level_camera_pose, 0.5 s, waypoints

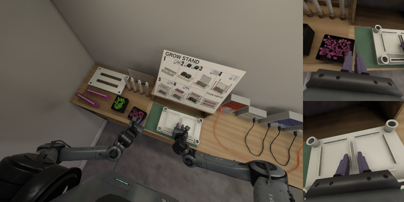R 215 814 117, 25 71 66, 94 0 -34, 28. L -71 760 139, 32 73 60, 88 0 -47, 13. Base. Head 20 69. Camera 854, 0 93 36, 100 0 0
R554704279525571566594500466028 L482690285532573560588500453013 B500500500 E500500

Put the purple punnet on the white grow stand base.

L484699287533573560588500452013
